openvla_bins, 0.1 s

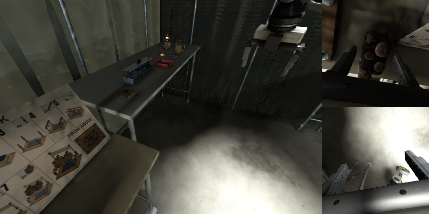R 350 -137 458, 13 70 70, 74 40 -54, 110. L -488 232 137, -4 79 61, 44 -53 72, 70. Base. Camera 517, 0 -80 -60

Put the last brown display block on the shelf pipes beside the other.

128 128 129 128 128 128 254 128 128 128 128 128 128 162 119 128 136
